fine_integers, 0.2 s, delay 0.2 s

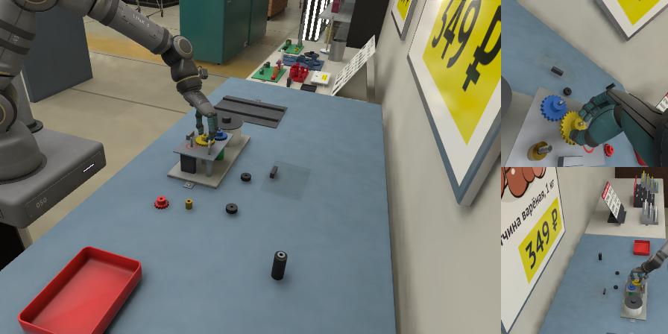R 447 251 102, 0 0 -100, 87 -50 0, 26, tips 13 20 105, 18 58 105, 3 59 106. Base. Camera 759 -486 528, -20 81 -55, 95 29 9
44651,25118,10199,27201,15698,1,2585,1265,1999,10454,1759,5827,10541,330,5861,10552,0,0,0

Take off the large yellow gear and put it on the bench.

44623,25121,9851,27210,15698,19,1131,1272,2690,10454,1758,5032,10542,331,4898,10556,-15,5,1
